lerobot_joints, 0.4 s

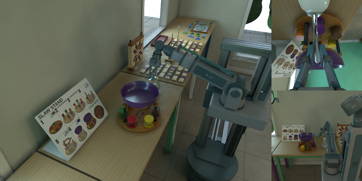R joints 91 108 56 55 36 -105 100, 164 -547 206, 56 -1 -83, 2 100 0, 12. Torso joints 530. Base. Camera 1331 -120 971, -74 -35 -58, -43 91 0
{"j1.pos": 91.4, "j2.pos": 107.8, "j3.pos": 55.6, "j4.pos": 55.4, "j5.pos": 35.6, "j6.pos": -104.7, "j7.pos": 99.9, "grip.pos": 13, "t1.pos": 530.2, "forward.pos": 0.0, "left.pos": 0.0, "turn_left.pos": 0.0}

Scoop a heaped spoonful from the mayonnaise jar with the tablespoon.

{"j1.pos": 86.4, "j2.pos": 114.5, "j3.pos": 69.0, "j4.pos": 68.8, "j5.pos": 36.0, "j6.pos": -107.4, "j7.pos": 107.8, "grip.pos": 0, "t1.pos": 530.3, "forward.pos": 0.1, "left.pos": 0.0, "turn_left.pos": 0.0}
